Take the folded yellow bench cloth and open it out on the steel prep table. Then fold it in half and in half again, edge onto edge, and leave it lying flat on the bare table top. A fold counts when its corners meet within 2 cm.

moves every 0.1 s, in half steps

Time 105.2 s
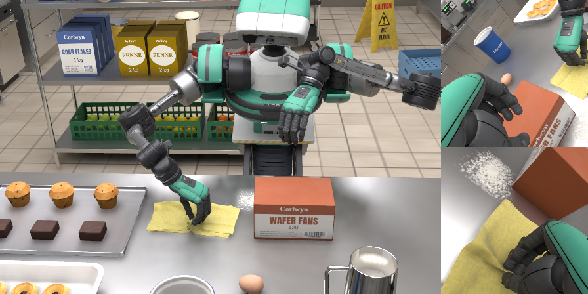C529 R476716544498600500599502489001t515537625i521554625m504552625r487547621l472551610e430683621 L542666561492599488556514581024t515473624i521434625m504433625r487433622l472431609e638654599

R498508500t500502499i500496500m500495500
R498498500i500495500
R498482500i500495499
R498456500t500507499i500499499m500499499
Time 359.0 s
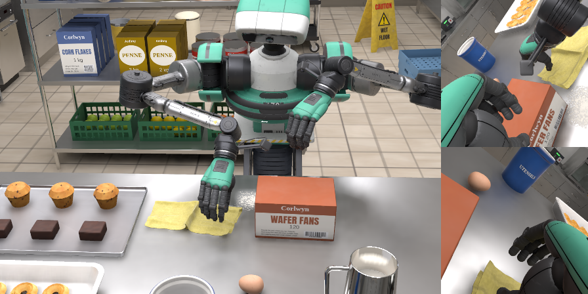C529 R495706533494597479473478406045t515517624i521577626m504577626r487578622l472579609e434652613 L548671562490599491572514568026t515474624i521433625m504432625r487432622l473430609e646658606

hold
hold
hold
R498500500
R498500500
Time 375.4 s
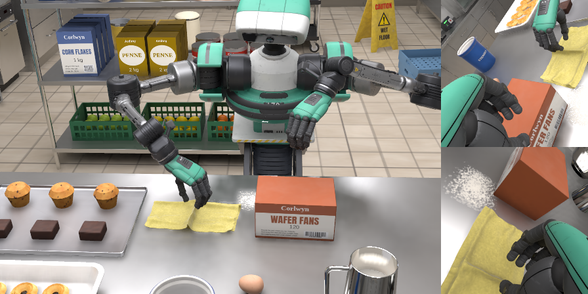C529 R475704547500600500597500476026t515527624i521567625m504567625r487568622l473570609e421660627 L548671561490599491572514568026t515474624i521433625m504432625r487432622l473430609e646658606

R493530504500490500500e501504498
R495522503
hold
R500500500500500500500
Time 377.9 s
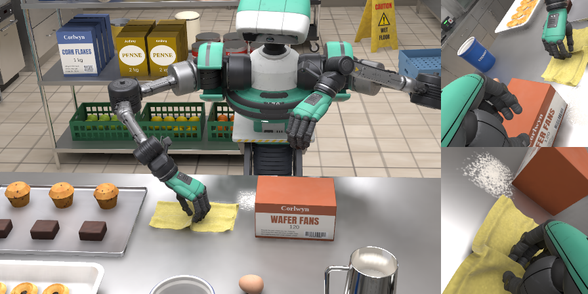C529 R475716548500600500598500480008t516538622i521560623m504561624r487561622l472563609e421664627 L548671562490599491572514568026t515474624i521433625m504432625r487432622l473430609e646658607

hold
Rr500499500
Rt500502500i500499501m500500501r500499500l500499500
Rr500498500l500499500
Rm500500501l500498500
Rt500502499i500498500m500499500r500498500l500498500
Rt500503499r500498500l500498500
R496508501m500499500
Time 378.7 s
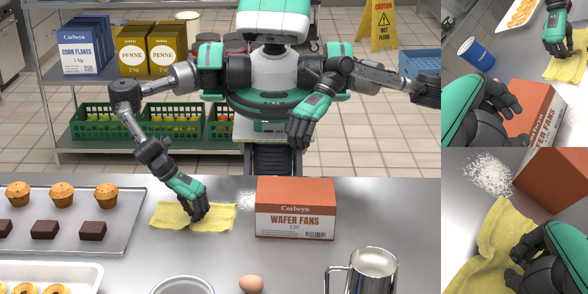C529 R474716548500600500598500480001t516542621i521557623m504559623r487557622l472559609e421664627 L548671562490599491572514568026t515474624i521433625m504432625r487432622l473430609e646658607

R496496501
R498480500l500499500
R500458500i500499500m500499501
R500444500i500498500r500499500
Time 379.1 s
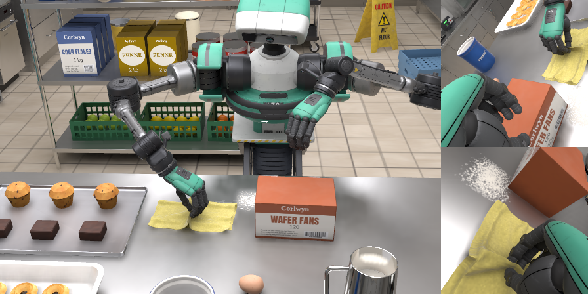C529 R474710548500600500598500480000t516543621i521557624m504558624r487556622l472558609e421662627 L548671561490599491572514568026t515474624i521433625m504432625r487432622l473430609e646658606

R500460502m500499500
Rt500502500m500499500l500499500
R500498500r500499500
Rt500503500m500499500
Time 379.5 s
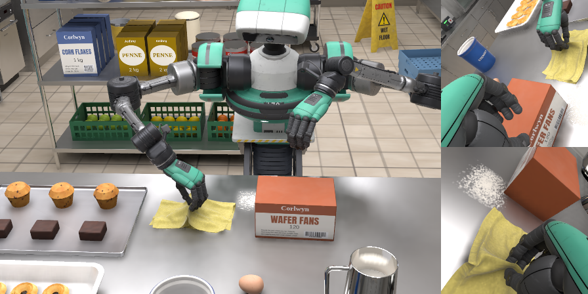C529 R474707548500600500598500480000t516543622i521557624m504557624r487555622l472557609e421661627 L548671561490599491572514568026t515474624i521433625m504432625r487432622l473430609e646658607

Ri500497499r500499500l500499500
Rt500503499m500498499r500499500l500498500
Rt500503499i500496499r500498500
R500498500
R500484498500502498500m500499500
R499464496499504496500t500504499
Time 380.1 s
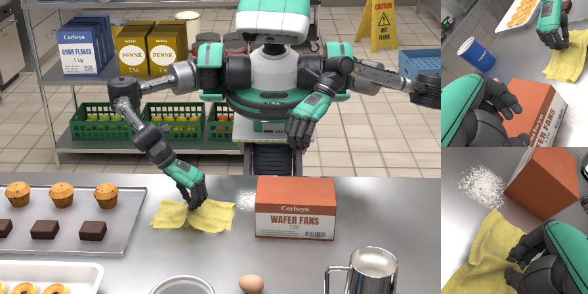C529 R474706548500600500598500480000t516543622i521557625m504555624r487553622l472555609e421661627 L548671561490599491572514568026t515474624i521433625m504432625r487432622l473430609e646658607

R499444496499506494500
R499430494498508492500i500496499e499478502
R500424490498508492500m500499500l500499500e500476502
R503428487498510492500r500499500e503480497
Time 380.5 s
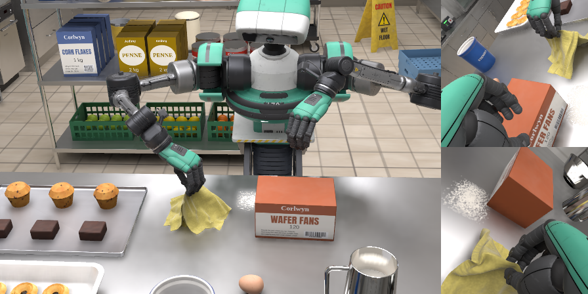C529 R474692547505600499597495475000t516543622i521557625m504555624r487553622l472555609e421657627 L548671561490599491572514568026t515474624i521433625m504432625r487432622l473430609e646658606

R508444482496516491500i500495499
R511464479493524489500t501505499m500499500
R511476479491530490500
R513482478491532490500t501506498i499495498m500498500r500499500l500499500
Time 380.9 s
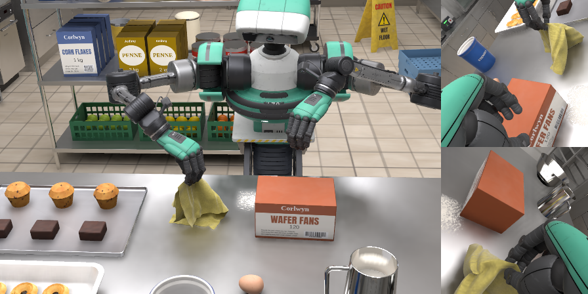C529 R476683542512599493591486460000t516543623i521556625m504555624r487552622l472554609e421655629 L548671561490599491572514568026t515474624i521433625m504432625r487432622l473430609e646657607

R513486476491532490500i499494498
R515488476491532490500l500498500
R516490473491532490500t501506498r500499500
R518490473491532490500m500498499
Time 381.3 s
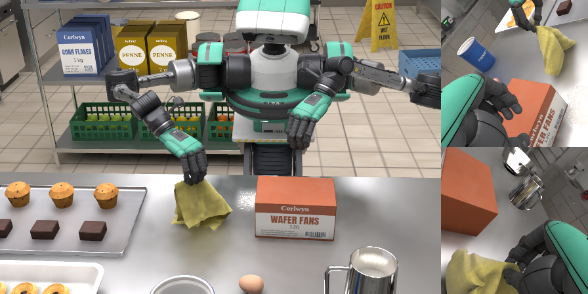C529 R479680536516597484577477441000t515543623i521556625m504554625r487551622l472553609e419656631 L548671561490599491572514568026t515474624i521433625m504432625r487432622l473430609e646657607

R518490473491534490500e496490509
R516490473489534490500
R516488473489532490500
R517490475491530490500
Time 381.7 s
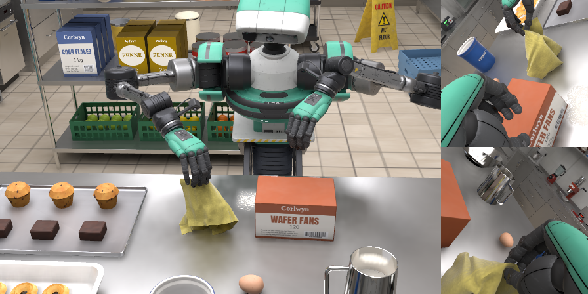C529 R483678530518595474559468426000t515543623i521556625m504554624r487551622l472552609e419654632 L548671561490599491572514568026t515474624i521433625m504432625r487432622l473430609e646657607

R516492480494526491500
R511494485495520495500
hold
R501498498
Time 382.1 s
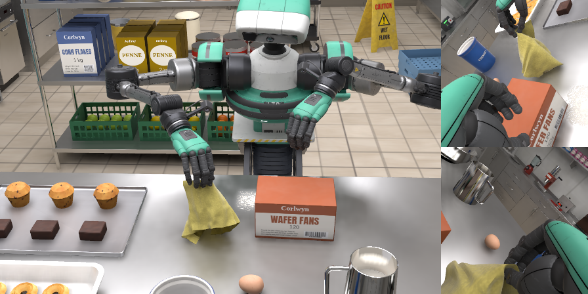C529 R485676526518593468546463419000t515543623i521556625m504554624r487551622l472552609e420653631 L548671561490599491572514568026t515474624i521433625m504432625r487432622l473430609e646657607

hold
hold
hold
hold
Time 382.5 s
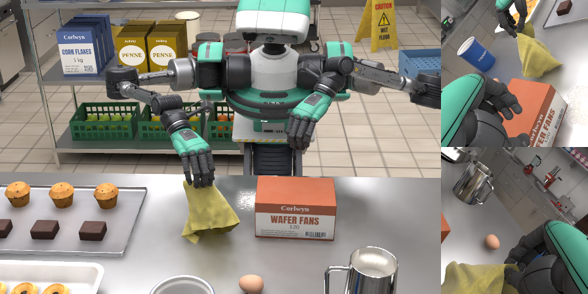C529 R485676526518593468546463419000t515543623i521556625m504554624r487551622l472552609e420653631 L548671561490599491572514568026t515474624i521433625m504432625r487432622l473430609e646657607

R500500502500500498500
hold
hold
hold
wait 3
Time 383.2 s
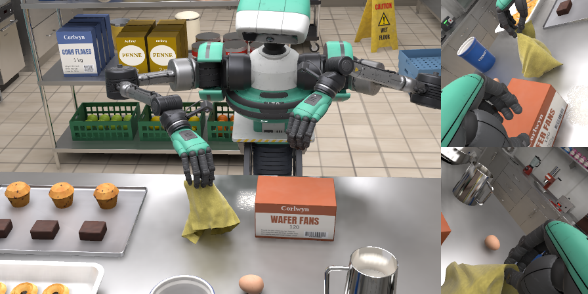C529 R486677526519593467546462420000t515543623i521556625m504554624r487551622l472552609e419653631 L548671561490599491572514568026t515474624i521433625m504432625r487432622l473430609e646657607

R495484503500504500500e497506503 Le499510494
R489468507498510499500
R484452510496514499500
R481434513493518498500
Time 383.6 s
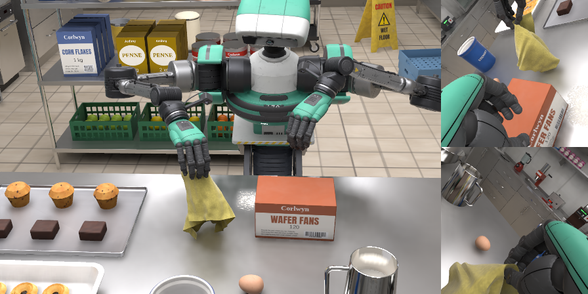C529 R483669527517592464539460417000t515543623i521556625m504554624r487551622l472552609e418653632 L548671561490599491572514568026t515474624i521433625m504432625r487432622l473430609e646659606

R474440519495520497500
R464446519495522497500
R456456521498528499500
R448464523500534500500
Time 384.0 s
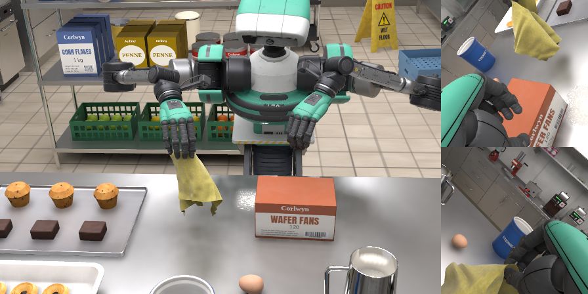C529 R474658532511591459522458412000t515543623i521556625m504554624r487551622l472552609e416651638 L548671562490599491572514568026t515474624i521433625m504432625r487432622l473430609e646659606

R446470524500534500500
R446472524500532500500
R456478521500526500500
R468486514500518502500
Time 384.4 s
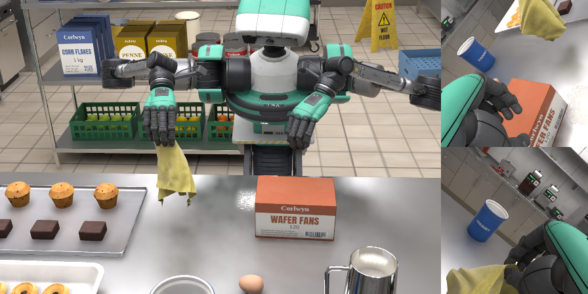C529 R464653537503590458503457410000t515543623i521556625m504554624r487551622l472552609e414651643 L548671562490599491572514568026t515474624i521433625m504432625r487432622l473430609e646659606

R483494506500510502500
hold
hold
hold
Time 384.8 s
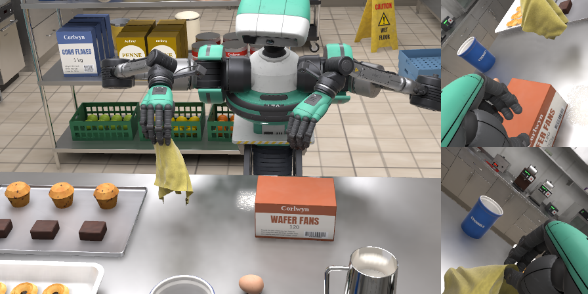C529 R462653537501591458501458409000t515543623i521556625m504554624r487551622l472552609e414651643 L548671561490599491572514568026t515474624i521433625m504432625r487432622l473430609e646659606

hold
hold
hold
hold
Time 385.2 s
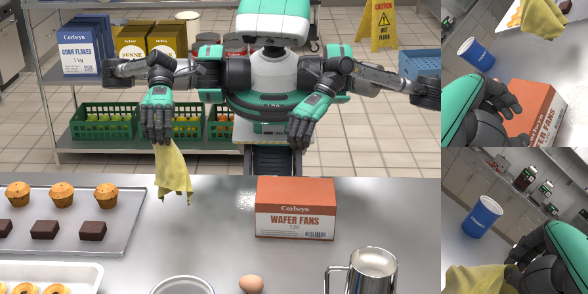C529 R462653537501591458501458409000t515543623i521556625m504554624r487551622l472552609e414651643 L548671561490599491572514568026t515474624i521433625m504432625r487432622l473430609e646659606

hold
hold
hold
hold
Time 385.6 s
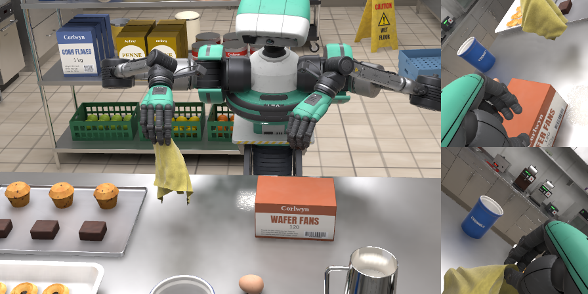C529 R462653537501591458501458409000t515543623i521556625m504554624r487551622l472552609e414651643 L548671561490599491572514568026t515474624i521433625m504432625r487432622l473430609e646659606

hold
hold
hold
hold
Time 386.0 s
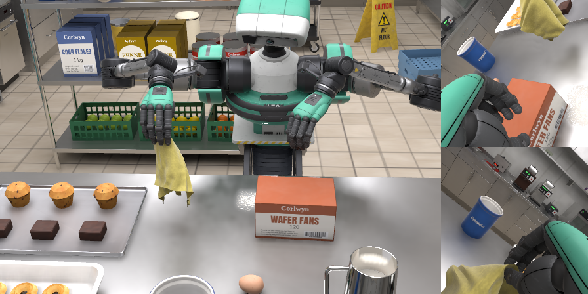C529 R462653537501591458501458409000t515543623i521556625m504554624r487551622l472552609e414651643 L548671561490599491572514568026t515474624i521433625m504432625r487432622l473430609e646659606

hold
hold
hold
hold
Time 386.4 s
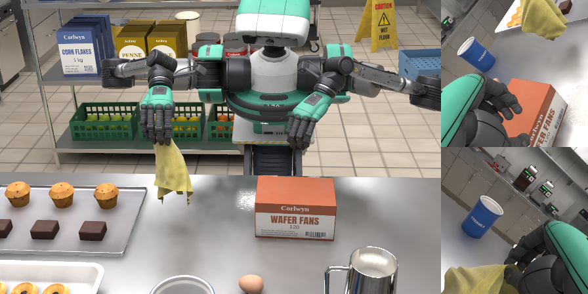C529 R462653537501591458501458409000t515543623i521556625m504554624r487551622l472552609e414651643 L548671561490599491572514568026t515474624i521433625m504432625r487432622l473430609e646659606

hold
hold
hold
hold
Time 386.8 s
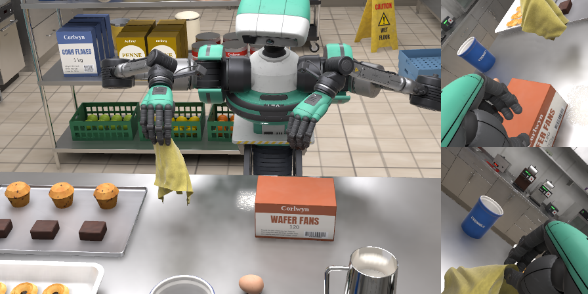C529 R462653537501591458501458409000t515543623i521556625m504554624r487551622l472552609e414651643 L548671561490599491572514568026t515474624i521433625m504432625r487432622l473430609e646659606

hold
hold
hold
hold
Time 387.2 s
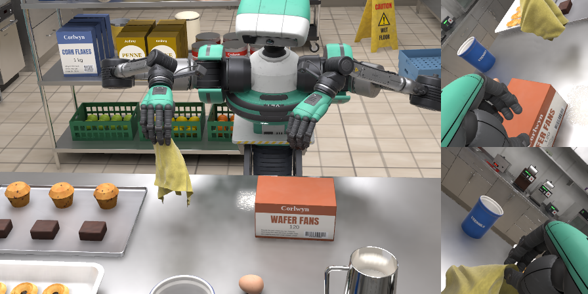C529 R462653537501591458501458409000t515543623i521556625m504554624r487551622l472552609e414651643 L548671561490599491572514568026t515474624i521433625m504432625r487432622l473430609e646659606

hold
hold
hold
hold
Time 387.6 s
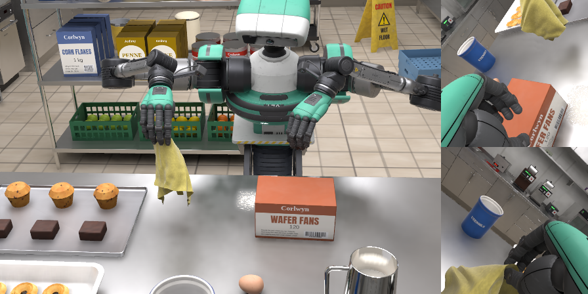C529 R462653537501591458501458409000t515543623i521556625m504554624r487551622l472552609e414651643 L548671561490599491572514568026t515474624i521433625m504432625r487432622l473430609e646659606

hold
hold
hold
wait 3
R499498502500502500500 L498500500t500501500i500499500m500499500r500499500l500499500
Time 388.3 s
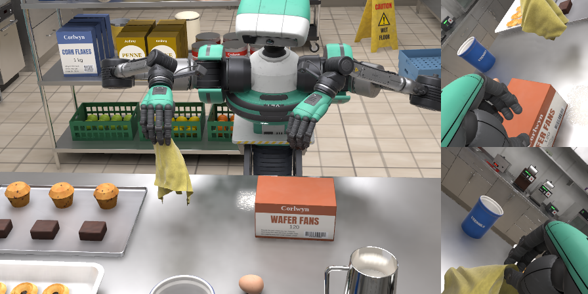C529 R462653537501591458501458409000t515543623i521556625m504554624r487551622l472552609e414651643 L548671561490599491572514568026t515474624i521433625m504432625r487432622l473430609e646659606

R498498500502506500500 L491500498503496505500t500507500i500493500m500493500r500493500l500494500
R500498498501510498500e506486492 L482498494507490513500t500512500i500488500m500488500r500488500l500491500
R499498496503516497500 L471498491511482518500t500514500i500487500m500487500r500487500l500489500
R497498497506522499500 L464500488513480521500
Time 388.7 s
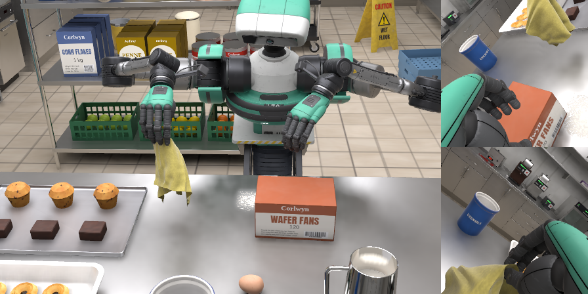C529 R462653537499591459494459409000t515543623i521556625m504554624r487551622l472552609e415649642 L544670560483598494565516574047t515484624i521422625m504422625r487421622l473421609e644659604

R497500497508524498500 L460500489516478525500
R497498495506524499500 L460500489516478525500l500497500
R497498497506524499500 L460500489514478525500
R499496496506522499500 L460500489514478525500
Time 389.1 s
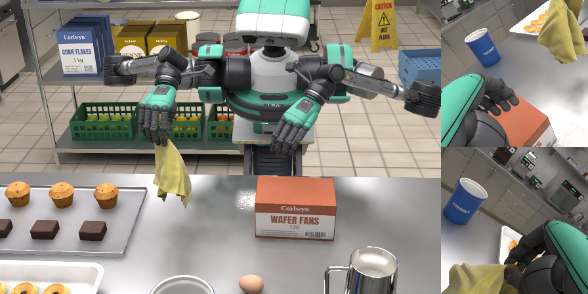C529 R461653536494593465477464409000t515543623i521556625m504554624r487551622l472552609e418646637 L535670558465594501549517585056t515489624i521418625m504418625r487418622l473416609e640661601

R497498497505522497500 L460500489516478525500
R497498497505524497500 L460500489516478523500
R497498497508524498500 L460500489514478523500
R497498495508524498500 L463502491514478525500
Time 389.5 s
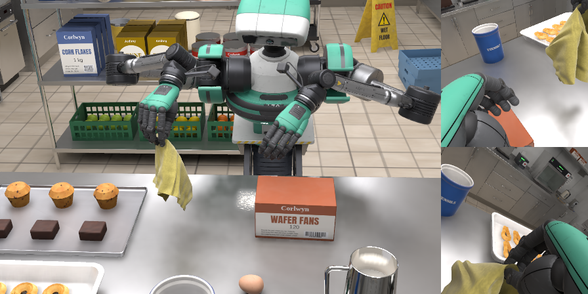C529 R460653535491595471461469413000t515543623i521556625m504554624r487551622l472552609e421643631 L526670556449586505532514594056t515489624i521418625m504418625r487418622l473415609e636664597

R499498494506524499500 L465502490514478525500e483510490
R499498496506522499500 L466504488514476523500
R497498497505522497500 L460506487510476524500
R497500497507524496500 L453510485505476528500
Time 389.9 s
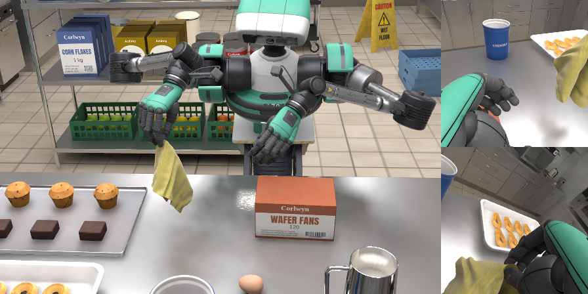C529 R460653535488596476448474419000t515543623i521556625m504554624r487551622l472552609e425640626 L519671553435576503516509598056t515489624i521418625m504418625r487418622l473415609e631667595

R497500495508524498500 L451510483503476528500
R497498495506522499500 L453512483502476526500
R497498497506522499500e520486483 L454512482502474526500
R497498497506522499500 L455512484502476526500e457532486
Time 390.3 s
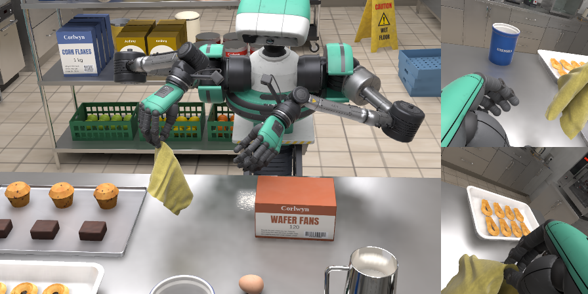C529 R459653534487598484433480429000t515543623i521556625m504554624r487551622l472552609e430638621 L507673548420560490494508599056t515489624i521418625m504418625r487418622l473415609e623675591

R497498497506520499500 L464510486501480522500
R498498499504514499500 L475506490502486516500
L486502495502492508500
R500498502500502500500
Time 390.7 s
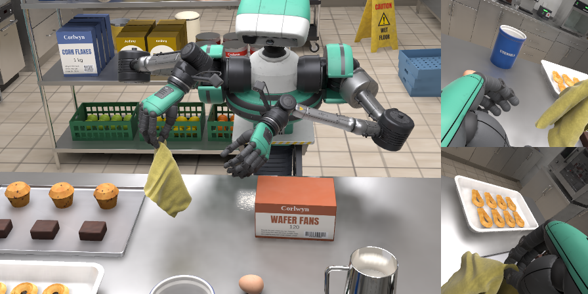C529 R458653533486598489426483436000t515543623i521556625m504554624r487551622l472552609e433636618 L500674546415550482482505598056t515489624i521418625m504418625r487418622l473415609e617679590

hold
R502498500 L502500501
hold
hold
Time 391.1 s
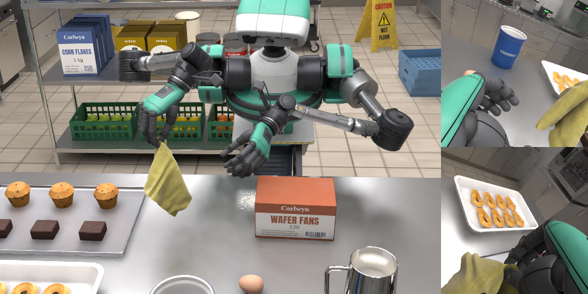C529 R459653533486598489425483436000t515543623i521556625m504554624r487551622l472552609e434636618 L500674546415550482482505598056t515489624i521418625m504418625r487418622l473415609e617679590

hold
hold
hold
hold
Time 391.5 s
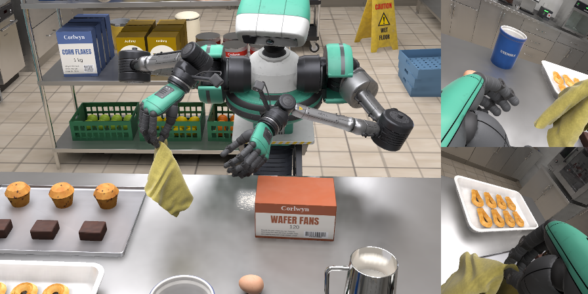C529 R459653533486598489425483436000t515543623i521556625m504554624r487551622l472552609e434636618 L500674546415550482482505598056t515489624i521418625m504418625r487418622l473415609e617679590

hold
hold
hold
hold
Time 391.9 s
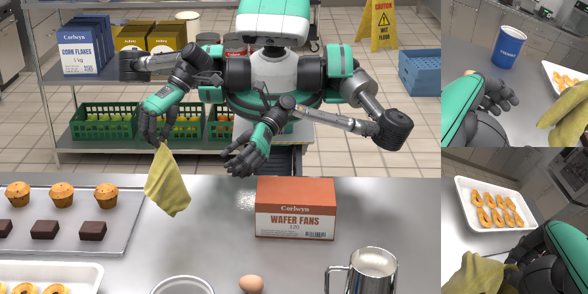C529 R459653533486598489425483436000t515543623i521556625m504554624r487551622l472552609e434636618 L501674546415550482482505598056t515489624i521418625m504418625r487418622l473415609e617679590

hold
hold
hold
hold
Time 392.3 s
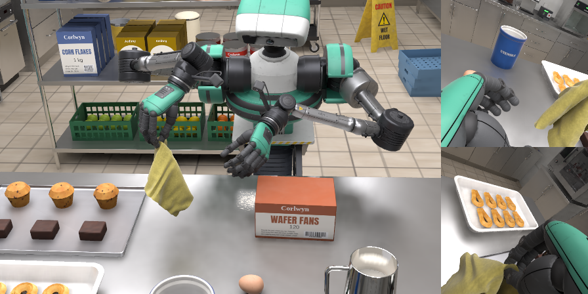C529 R459653533486598489425483436000t515543623i521556625m504554624r487551622l472552609e434636618 L501674546415550482482505598056t515489624i521418625m504418625r487418622l473415609e617679590

hold
hold
hold
hold
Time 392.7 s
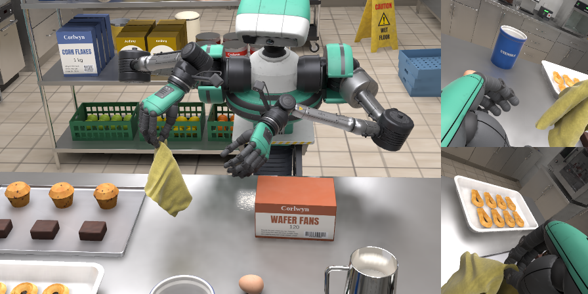C529 R459653533486598489425483436000t515543623i521556625m504554624r487551622l472552609e434636618 L501674546415550482482505598056t515489624i521418625m504418625r487418622l473415609e617679590

hold
hold
hold
R500490500 L488504501499500506500t500496500i500503500m500503500r500503500l500504500
R500480500 L476508502499500511500t500490500i500509500m500509500r500509500l500510500
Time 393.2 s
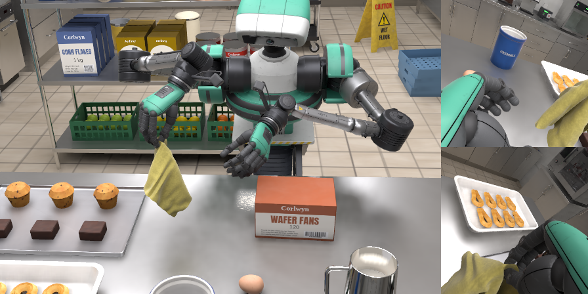C529 R459652533486598489425483436000t515543623i521556625m504554624r487551622l472552609e434636618 L500674546415549482482505598055t515489624i521418625m504418625r487418622l473416609e616680590

R500470502 L464514503499500515500t500487500i500512500m500512500r500512500l500512500
R499462502 L453518503498500519500t500497500i500501500m500501500r500505500l500505500
R498458500e511478501 L449520502499500523500t501493499i500503500m500501500r500505500l500504500e464536505
R500458500 L449520502499500523500t500499500i500503500m500503500
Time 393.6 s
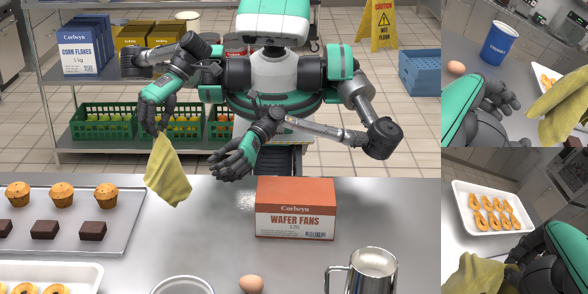C529 R458645533487598489425483436000t515543623i521556625m504554624r487551622l472552609e436633618 L490678546409537482482503598040t515480624i521425625m504425625r487427622l473426609e609687590

R502460501 L451520502499500521500t500497500i500504500m500505500
R500462500 L453520501501500520500t500502500i500499500m500501500
R500466500 L461514501500500518500t500495500i500501500m500501500
R500476500 L472510503499500513500t500499500m500502500e475522506
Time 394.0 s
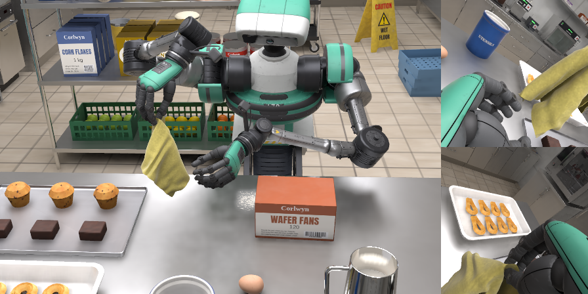C529 R458637533487599489425483436000t515543623i521556625m504554624r487551622l472552609e438629617 L480681546404523482482500598034t515477624i521428625m504428625r487430622l473428609e601695593

R500486502 L484506502499500506500t500498500i500501500m500502500e488508501
Lt500494499i500504500m500503500
Lt500501500i500501500m500501500
Lt500501500
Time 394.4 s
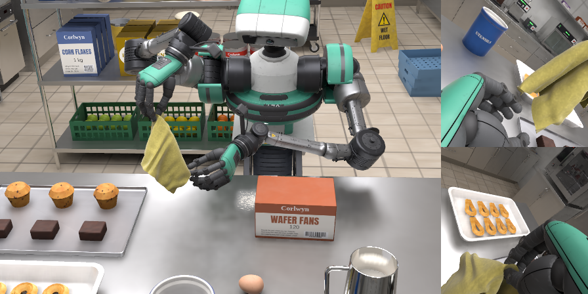C529 R459635533487598489425483436000t515543623i521556625m504554624r487551622l472552609e439629617 L478682546404521482482500598026t515473624i521432625m504432625r487430622l473428609e599696593

Lm500499500
hold
hold
hold
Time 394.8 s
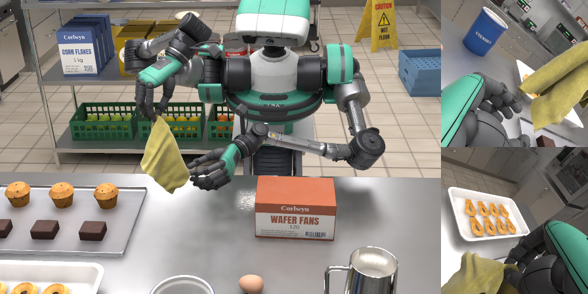C529 R458635533487598489425483436000t515543623i521556625m504554624r487551622l472552609e439629617 L478682546404521482482500598030t515475624i521431625m504431625r487430622l473428609e599696593

hold
hold
hold
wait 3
L485506498
